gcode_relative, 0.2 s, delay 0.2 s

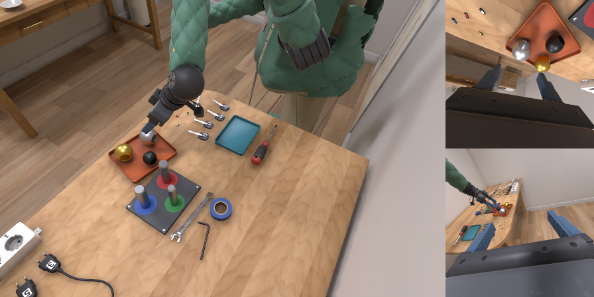R 580 -29 273, 47 85 -24, 87 -50 -4, 110. L 607 473 122, 53 -23 -82, 40 92 0, 76. Camera 483 1030 694, -10 -60 -79, -99 11 4

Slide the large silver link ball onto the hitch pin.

T1 G91 G1 X-0.4 Y-0.2 Z0.3
T2 G91 G1 X5.6 Y-2.7 Z-16.7
